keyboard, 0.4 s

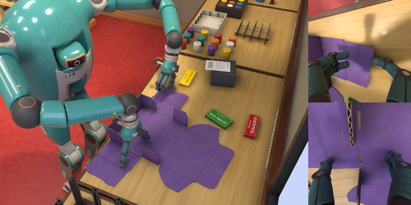R -80 916 720, 5 100 -3, 54 0 84, 126, tips 0 -74 146, 12 74 147, -12 74 146. L 44 912 1062, -16 96 -25, 51 29 81, 50, tips 0 37 132, 12 -30 131, -12 -30 131. Base. Camera 933, 0 68 73, 100 1 0

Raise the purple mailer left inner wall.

R> x10 index 0 1 0 L> a5 r22 s7 k6 j4 x17 thumb 0 -4 -2
